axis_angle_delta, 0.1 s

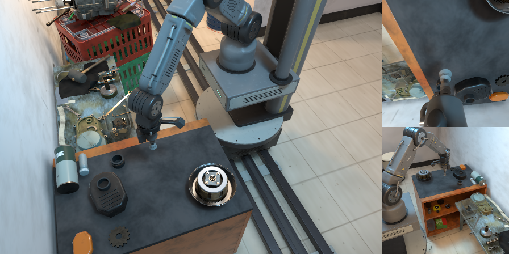R 497 298 189, 0 0 -100, 0 100 0, 40. Base. Camera 575 857 946, -22 -60 -77, -94 35 0

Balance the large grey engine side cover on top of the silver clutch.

position: 3.5 -4.0 -0.7; rotation: -0.69 -0.67 -0.26 0.2
base: 0.0 0.0 0.0
